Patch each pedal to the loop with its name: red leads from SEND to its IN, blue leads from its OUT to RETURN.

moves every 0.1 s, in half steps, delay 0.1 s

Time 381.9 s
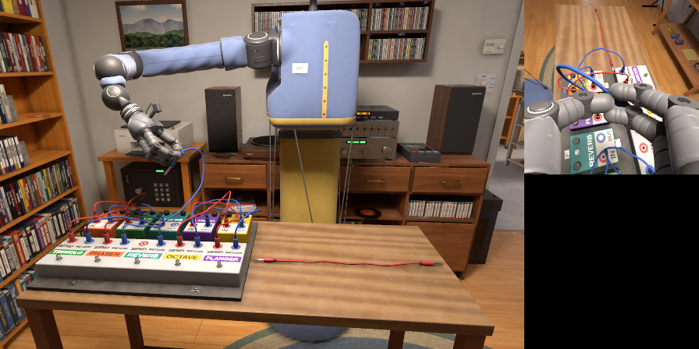C518 R436561479571564469463495407000t500491658i515508661m485501657e364492612

R475600506486504454500e499520537
R486606501483500459500t500514490m500492496e504530512
R491602499484500469500e507542497
R496594500489502479500e508546495
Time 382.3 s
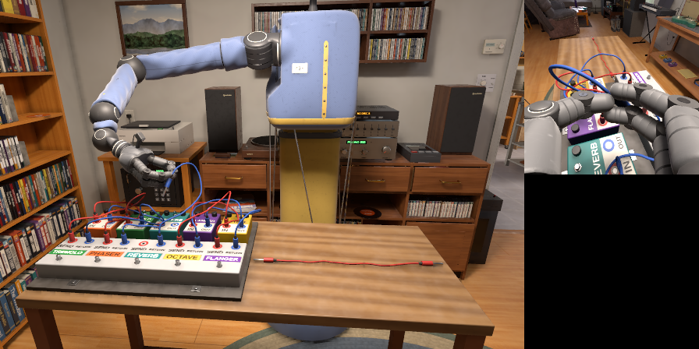C518 R430578481586536463460501408000t500491659i515508661m485501658e365498616

R502582501495502490500t500513491i500486492m500493496e507538497
R503572499e505530491
R505556496
R502538497t500510493i500489494m500496498
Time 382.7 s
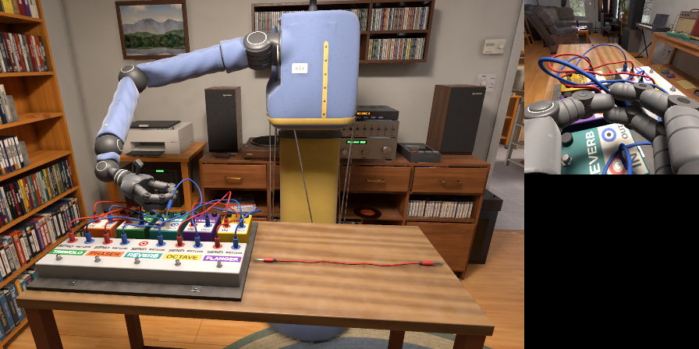C518 R429595482588525461459501409000t500491659i515507661m485501658e366507612

R504518498t500507496i500491496m500498500
R502506497
Rm500498499
hold
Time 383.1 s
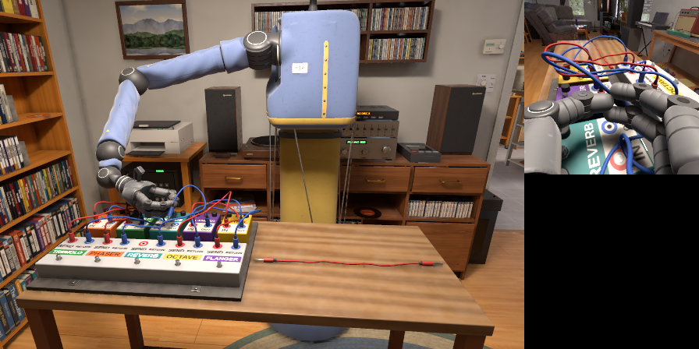C518 R429599482588526460459500409000t500491660i515507662m485501659e367509611

hold
R502502497507496497500
R504502498512494496500
R504500498520490494500t500508494m500497498
R502498497527486493500t500510494i500490494m500495498
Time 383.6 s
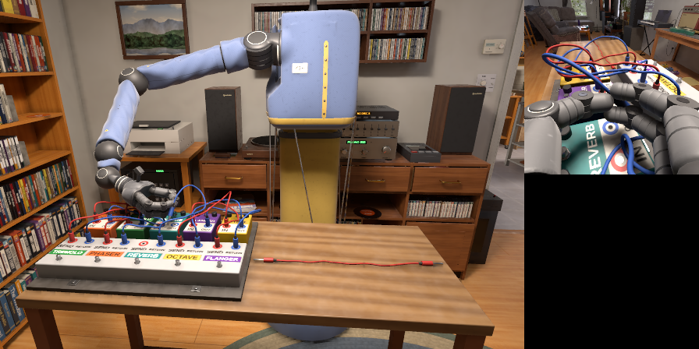C518 R430599482589526463461505408000t500491660i515507662m485501658e367509609

R503498495532484494500t500511492i500488493m500494497
R505498496534484495500t500513491i500487492m500493496
R504498498535484496500t500514490i500486491m500493495
R504498498535482496500t500515489i500485491m500492495
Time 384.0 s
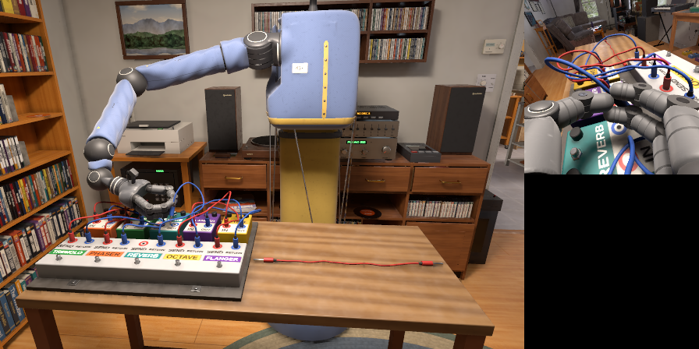C518 R430599482593528477470527408000t500491659i515507662m485501658e369509599

R504498498536482498500
R502500497536482498500
R502500497535484500500
R505500496529484501500
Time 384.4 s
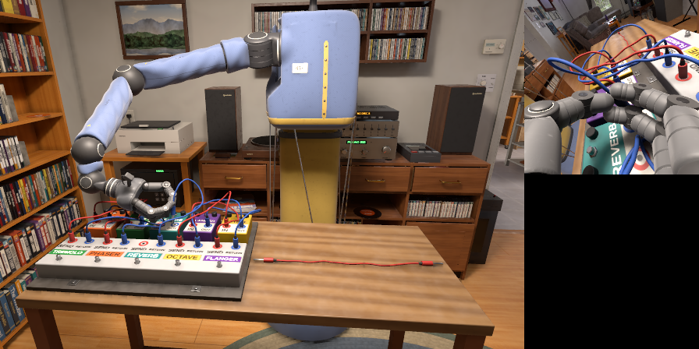C518 R430598483595530495480550416000t500491659i515507662m485500658e372506582

R504502498524488503500
R504502498518490501500
Rt500514491i500486492m500493496
Rt500514490i500485491
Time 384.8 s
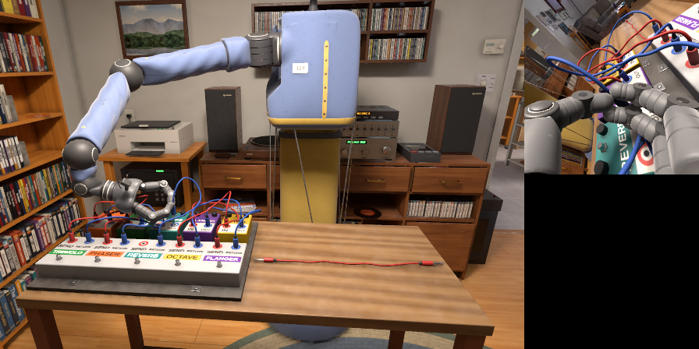C518 R430599483595530507485564425000t500491659i515507662m485500658e378501567

R503502499i500486491
Rt500510493i500489494m500495498
Rt500507495i500491495m500498499
R504508500
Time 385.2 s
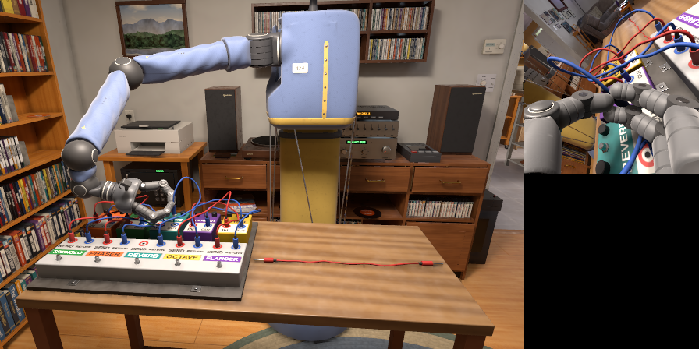C518 R430598483595530509486565425000t500491659i515507662m485500658e379500564

R504510500
R504510500
R503510499
R503512499
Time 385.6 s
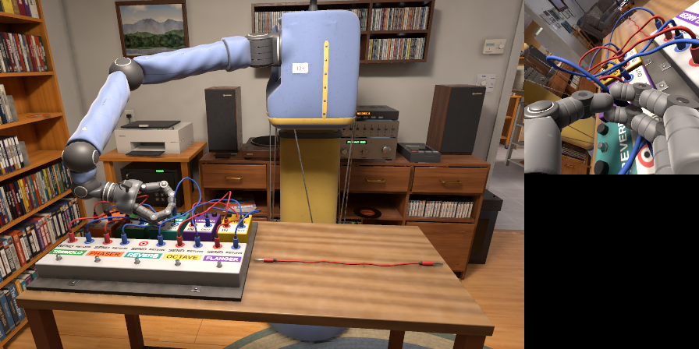C518 R430599483595530509487565425000t500491659i515507662m485501658e379501564

R504514498
R501514498500500507500
R498516496500500512500
R497516498499500513500
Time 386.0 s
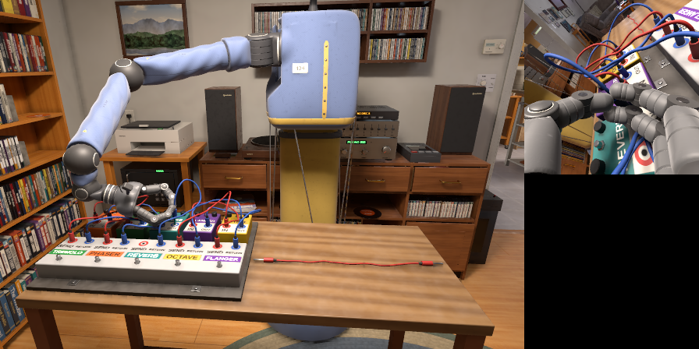C518 R430602483594532509485565425000t500491659i515507662m485501658e379501564

R499516497499500513500
R498512499499500509500t500509494i500490494m500497498
Rt500511493i500489494m500496498
Rt500513492i500488493m500495497
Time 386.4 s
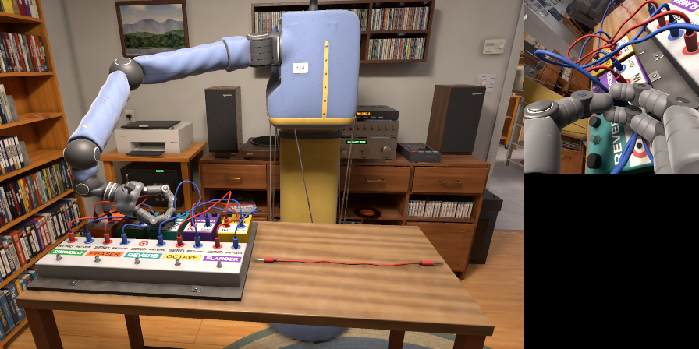C518 R430604483591540509480562424000t500490660i515507661m485500658e378500566

Rt500514491i500487492m500494496
R501506498t500514490m500494496
Rt500508493i500493494m500500498
R501504498t500497497i500504497m500511501
Rt500489499i500512499m500518502
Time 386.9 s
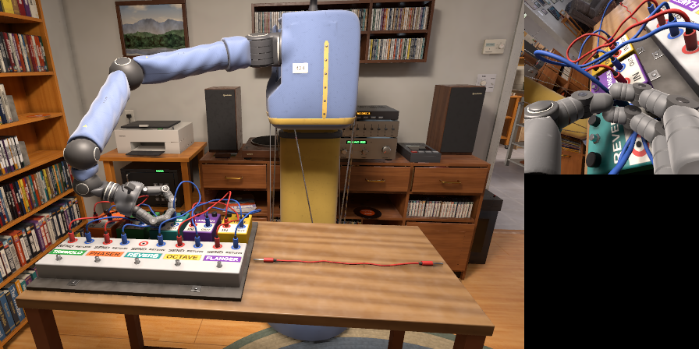C518 R429604483591540509480562424000t500490659i515507661m485500658e378500566

Rt500488500i500513500m500520503
Rm500517503
Ri500504500m500512501
Rm500510501
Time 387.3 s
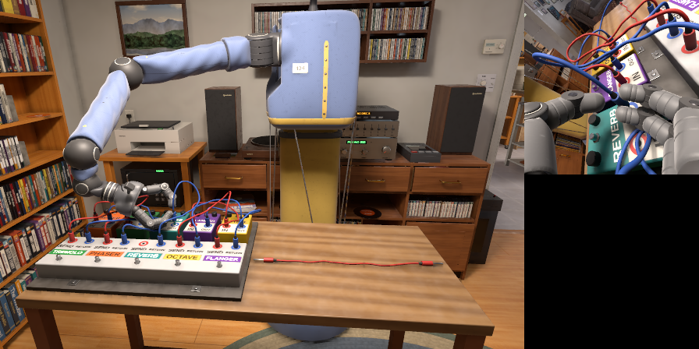C518 R429604483591540509480562424016t500479658i515519660m485517659e378500566

Rt500500501m500509502
R501506498500500500500t500501500
R499504497498500499500t500501500m500508503
R500504496491502499500
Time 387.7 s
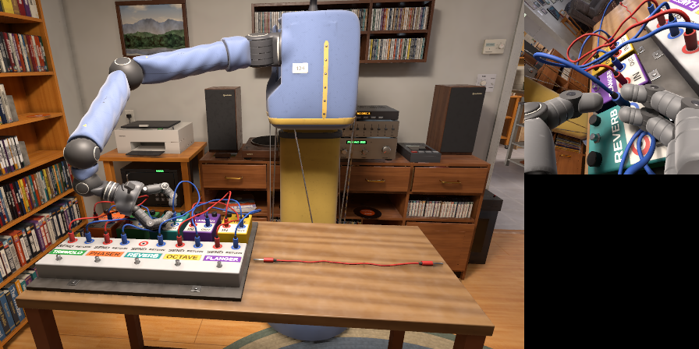C518 R429604483591540509480562424019t500478659i515520660m485520658e378500566

R503506495484502500500m500507503e482500545
R505504496473504498500m500506503
R508504495465504500500
R508502495460504501500m500503501
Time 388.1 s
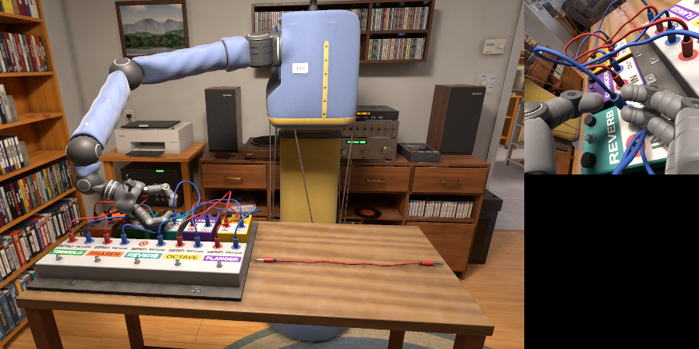C518 R429604483591541502479552418020t500479658i515520660m485523661e375501574

R509498494456506504500m500501501
R508498495457506505500m500497499
R508498495456506506500m500495498
R508500495459506506500m500495498e481492577
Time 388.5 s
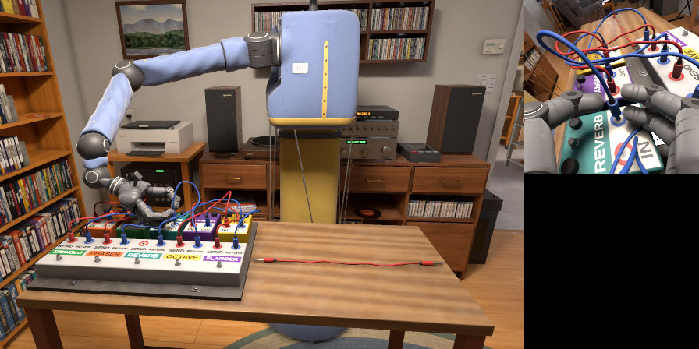C518 R431603482590542487475525406021t500479658i515520660m485525662e370503589

R507500497466506505500m500496499
R504500498481504505500
hold
R502502497
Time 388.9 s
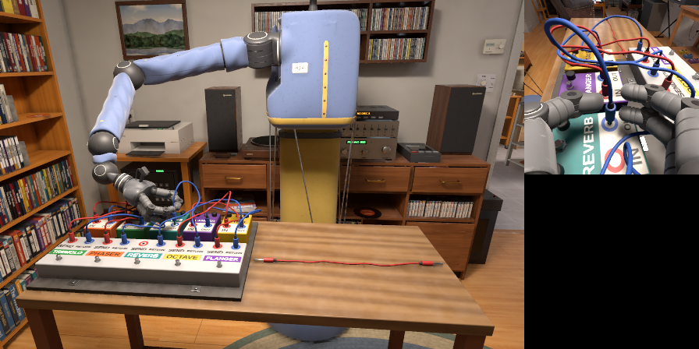C518 R432603481587542475472501404018t500479658i515520660m485520660e368502599

hold
hold
R501500498
R501498498
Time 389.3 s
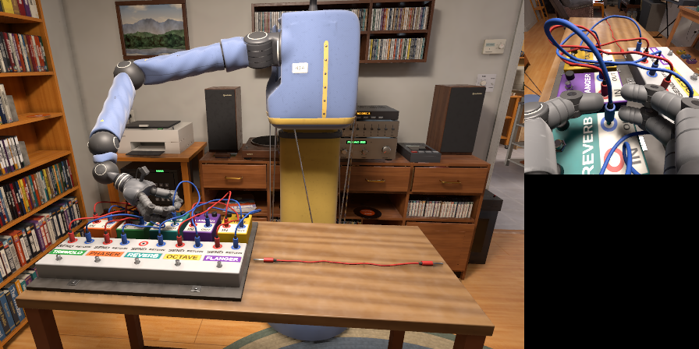C518 R432602481587542474471501404018t500479659i515520660m485520660e367502599

hold
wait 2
Rt500504500i500495500m500495500
hold
Rt500504500i500495500m500495500
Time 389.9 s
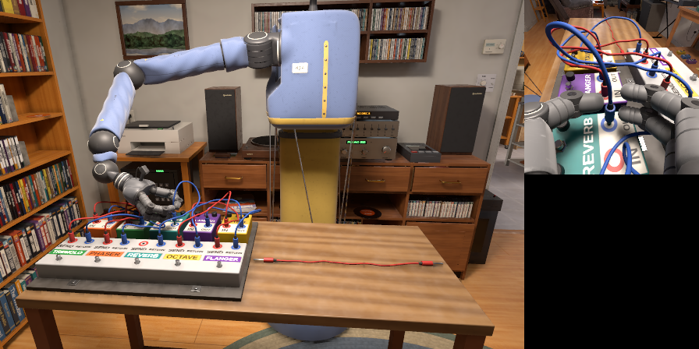C518 R432602481587542474471501404016t500480659i515519660m485519660e367502600

Rt500504500i500495500m500495500
Ri500495500m500495500
Rt500504500i500495500m500499500
Rt500499499i500495500m500500499
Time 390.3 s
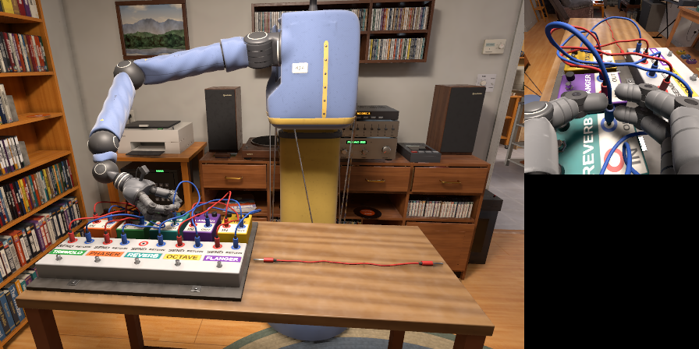C518 R432602481587542474471501404006t500484659i515512660m485513661e367502599

Rt500498499i500495500
R504502498i500495500
Ri500495500
Rt500505499i500498499m500497499
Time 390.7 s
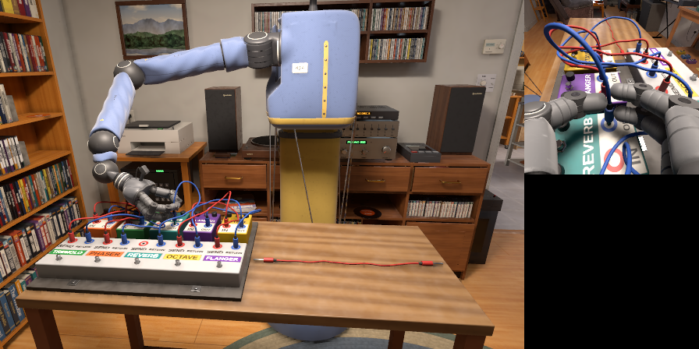C518 R432602481587542474471501404005t500483658i515507660m485514660e367502600

Rt500512494i500493495m500491496
Rt500519489i500487491m500485492
Rt500520487i500485490m500483491
Rt500518488
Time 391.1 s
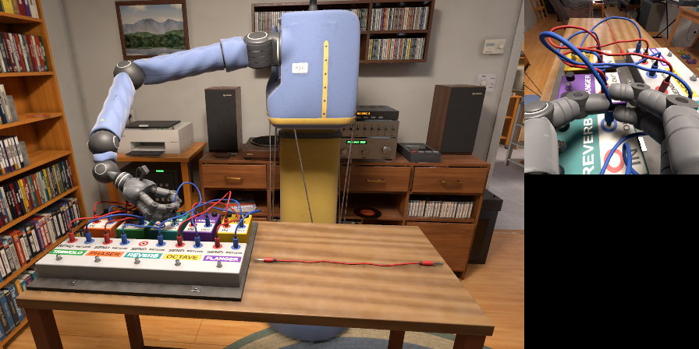C518 R432602481587542474471501404000t500487657i515504658m485513660e367502600

R503504499t500517489m500482490
R502506501t500517489
R503510502
R505514503m500481490
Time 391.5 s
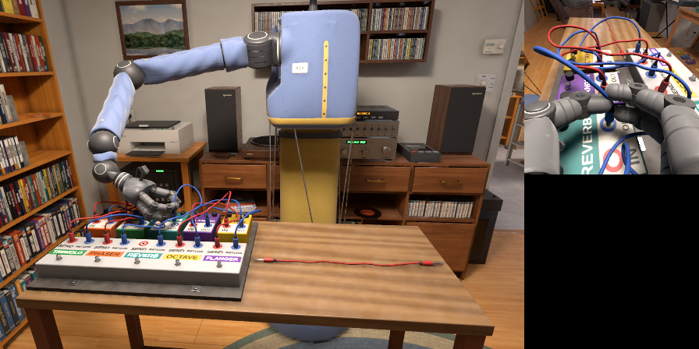C518 R432602481587542474471500404000t500489657i515501657m485514660e367502600

R505522503
R504528505
R506532506i500488493
R507536504
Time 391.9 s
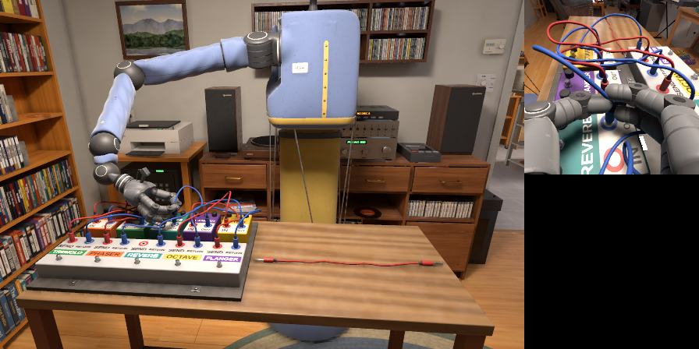C518 R432604481587542474471500404000t500489656i515501657m485514660e368503599

R506534501
R506530501
R506530501504500498500
hold
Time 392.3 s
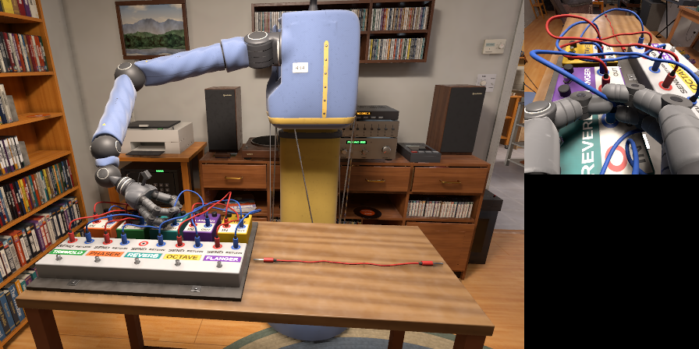C518 R432606481586543473471499404000t500490656i515498656m485515660e368504599

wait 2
R504524500t500513492i500494496m500482492
R504518500t500503497i500506500m500492496
R504514500t500491502i500518503m500503499
R503506502t500487504i500519504m500507501
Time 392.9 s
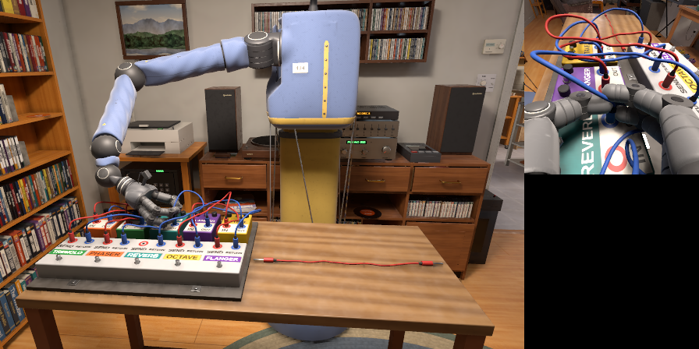C518 R432606481586543473471499404000t500489655i515500655m485515659e368504599

R498498503t500487504i500523504m500507501
R488486504t500493502i500514502m500506501
R475474506502498501500t500498500i500506501m500502500
R468458506501498505500i500500501
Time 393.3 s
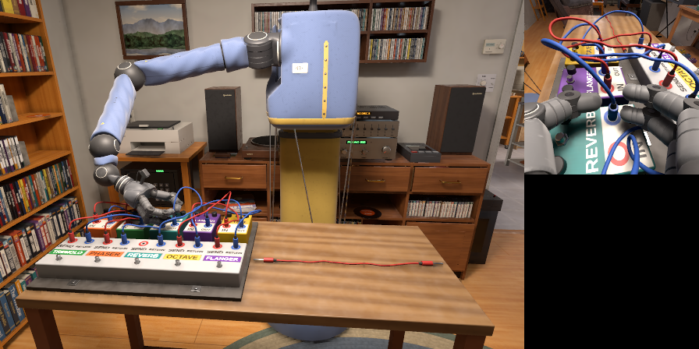C518 R430605483587543474471500404024t500476659i515523660m485523660e367503600

R475428503502498513500t500501500i500498500m500499500
R487404502503498518500
R493382500502498524500
R496376500502498527500e486438546
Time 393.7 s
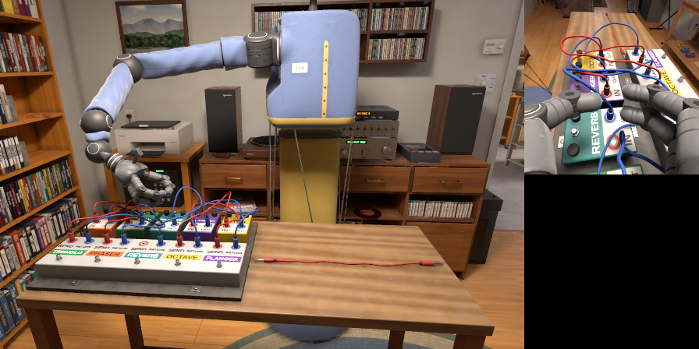C518 R425588484582552475472499404023t500477659i515522660m485522660e365495606

R502378497504496528500
R512382491506496529500
R538410479506496529500
R568446469506496529500
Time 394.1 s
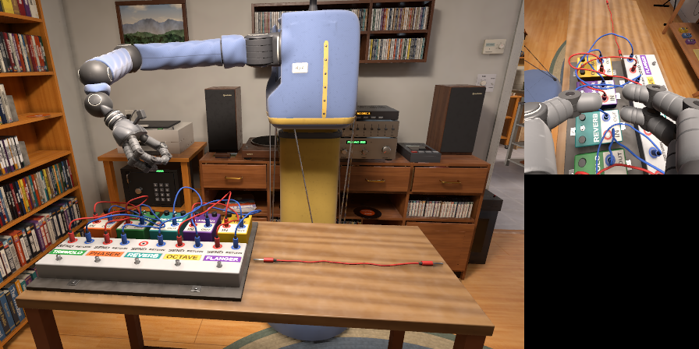C518 R426562483570568477473495404022t500477659i515522660m485522660e364485610

R602480454505496531500
R625502444505496531500e514486411
R633510442506496532500e524482391
R631510441505496531500
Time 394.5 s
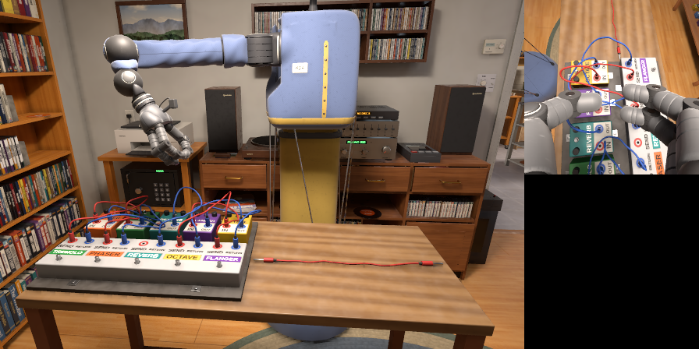C518 R447559474553582481477493403022t500477659i515522660m485522660e367482592

R621512447504496528500
R616510451505496526500
R612512453505496526500e558480385
R607516455503498525500e564476394
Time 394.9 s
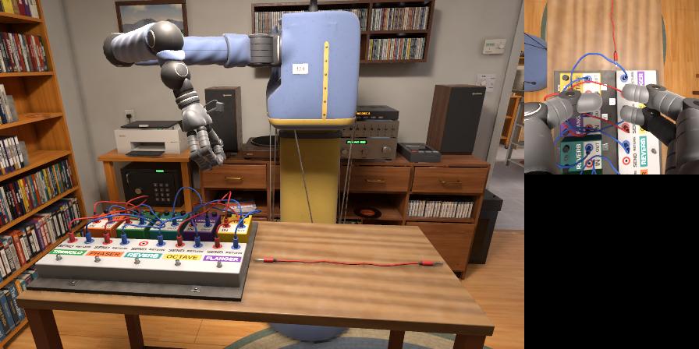C518 R472561463536592486481493402022t500477659i515522660m485522660e378479561

R604518455503498525500
R595534459505496526500
R586550463507496527500
R572572469507496527500e585490413
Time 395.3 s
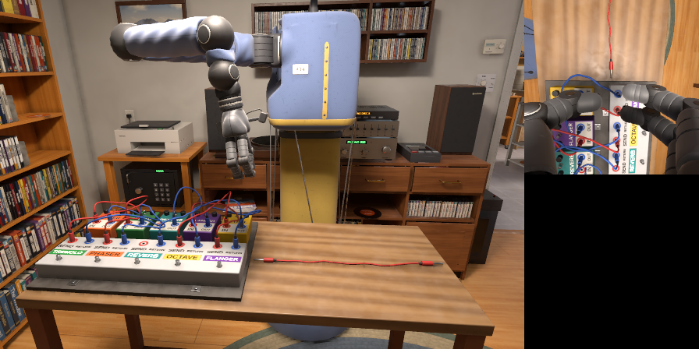C518 R493566454519598491485493401022t500477659i515522660m485522660e397475533

R553588478504496528500e584468427
R534600486504496528500e579446438
R520606491504498524500e576456448
R511602493505498522500e566492456
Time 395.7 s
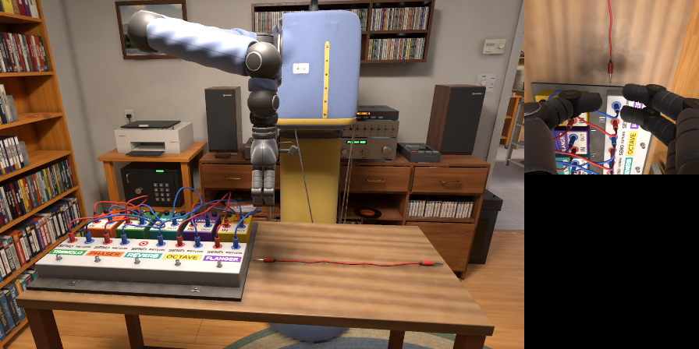C518 R502585450499600496489496401022t500477659i515522660m485522660e420470512

R508604495505496522500e555530463
R508604495504496521500e556542466
R510602495504498521500
R512590496505498519500
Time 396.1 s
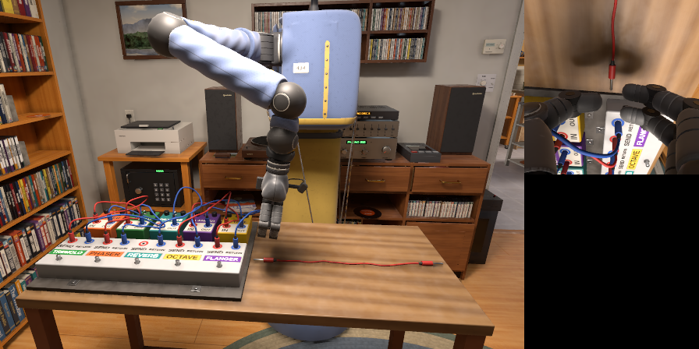C518 R503604449486599500491499400022t500477659i515522660m485522660e438474501

R509568496503498514500
R507548497501498510500
R502522497
hold
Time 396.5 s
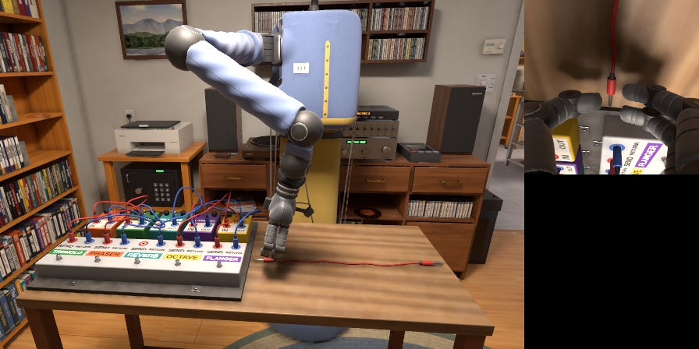C518 R505620449475597502493501400022t500477659i515522660m485522660e450483495

hold
hold
R504518498
R504530498
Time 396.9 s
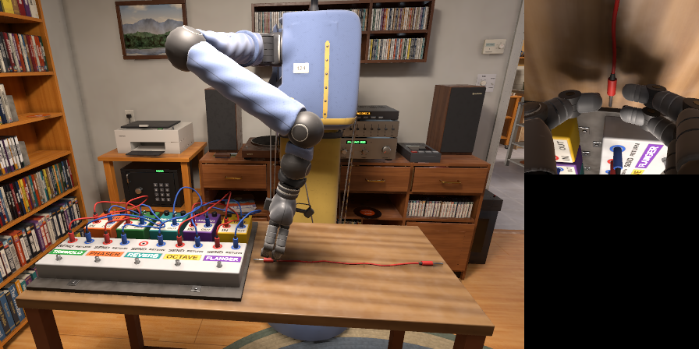C518 R504620449475597502493500400022t500477659i515522660m485522660e451484495

R501536498e491508504
R502532497e491504504
R503528499e488510504
R503524499
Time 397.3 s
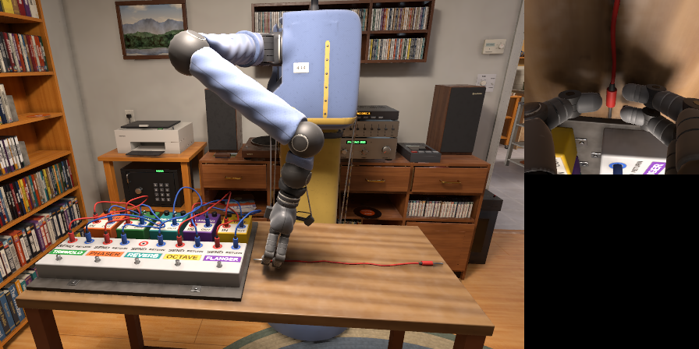C518 R505626449474597502493500400022t500477659i515522660m485522660e453487494

R501514498500502500500
hold
hold
Rt500504500i500497501m500496500
Ri500496501m500495500
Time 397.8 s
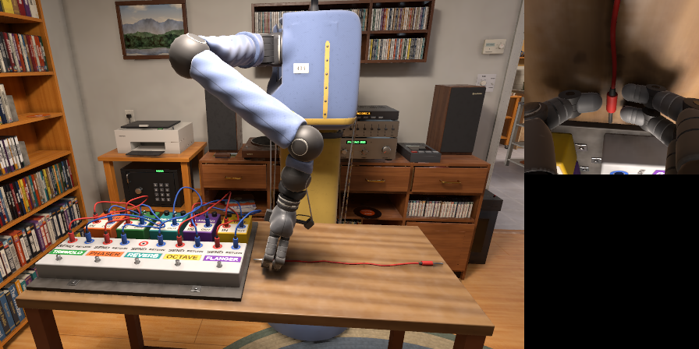C518 R505628449475597502492500400022t500477659i515521659m485522660e453489494

Rt500504500i500496501m500495500
Rt500504500i500496501m500495500
Ri500496501m500495500
Rt500504500i500496501m500495500
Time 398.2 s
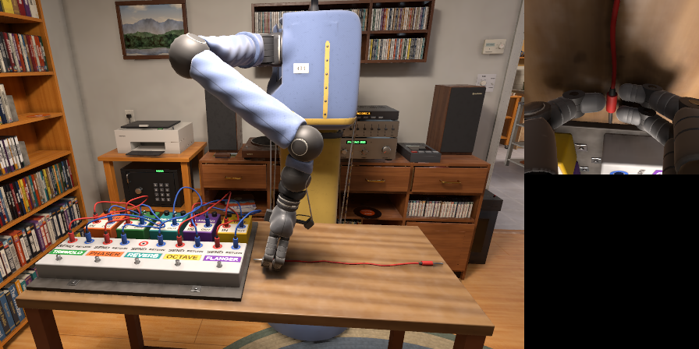C518 R505628449475597502492500400012t500482659i515517659m485516660e453489494

Rt500504500i500496501m500495500
Rt500499500i500496501m500499500
Rt500502498i500499499m500497498
Rt500508495i500495497m500493496
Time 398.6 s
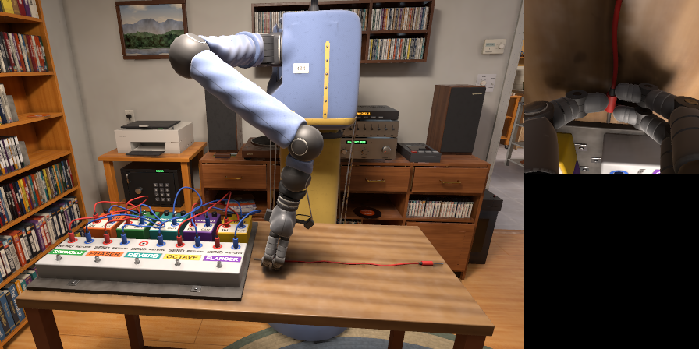C518 R505628449475597502492500400006t500484660i515513660m485513661e453489494

Rt500513492i500491495m500490494
Rt500515491i500490494m500488493
R501504498i500489494m500487493
R502492497t500515491m500486493
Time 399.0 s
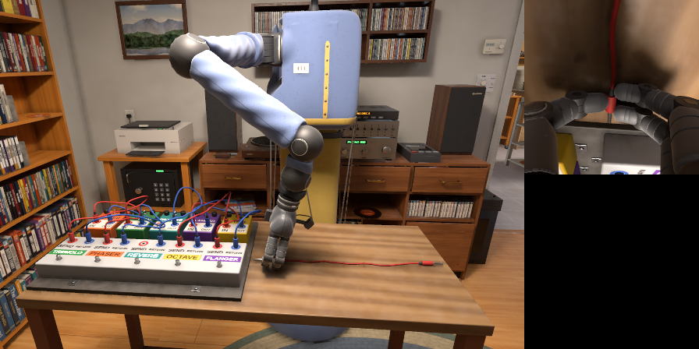C518 R505628449475597502492500400006t500485659i515512659m485513660e453489494

R504472498498500496500t500513492i500490495m500487494
R508434498494502487500t500510494i500493496m500489495
R514396499493504477500t500512493i500491495m500488494e397432543
R524346498490508466500e373410563
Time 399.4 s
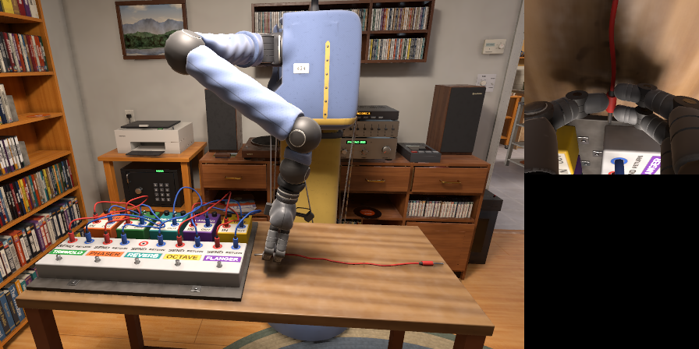C518 R505621449478598500491498400005t500485659i515512660m485514661e448484496

R534312497488510458500t500514492i500489494m500486493e356406584
R543318498486510450500t500515491i500488493m500485492e352436598
R553340497486512442500e357470605
R561368495488512439500e363504607
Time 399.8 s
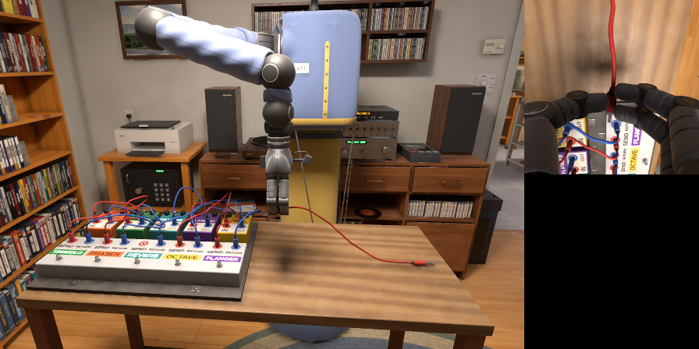C518 R513585449507599490484491402005t500485659i515512661m485514661e424468510

R566392495489512437500e380532603
R573416495490510435500e393558596
R578434495490510435500e407574589
R579446496491508441500e430576573
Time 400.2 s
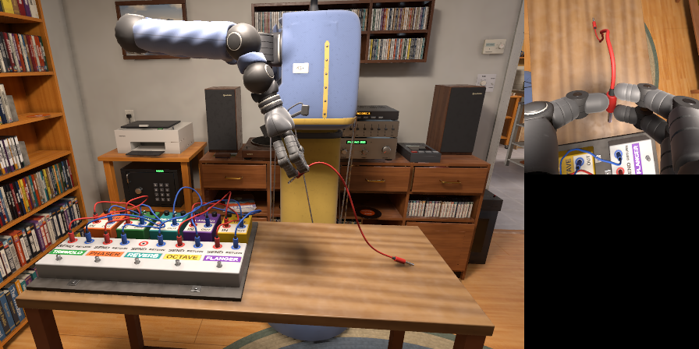C518 R528559449546586479471492405005t500485659i515512661m485514661e404472526

R581456498494506448500e452570553
R583458494495504457500
R580462495497502470500
R576458494497502482500e501538503
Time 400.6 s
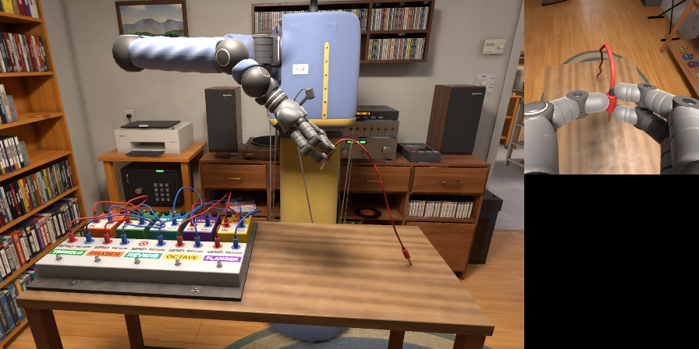C518 R543549448570566472465498406005t500485659i515512661m485514661e398485532

R572460497e517568491
R567458498500500496500e528602489
R559460496e539614486
R550462495e541600487
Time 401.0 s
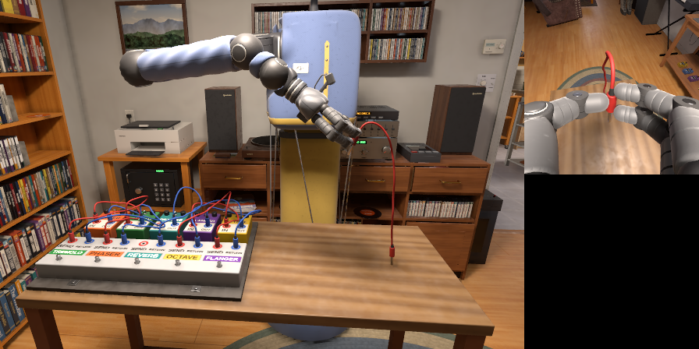C518 R560537448576558471464500407005t500485659i515512661m485514661e406499526

R543466495e542586488
R525468494e528562496
R507470492e515538502
R487470487e490512513
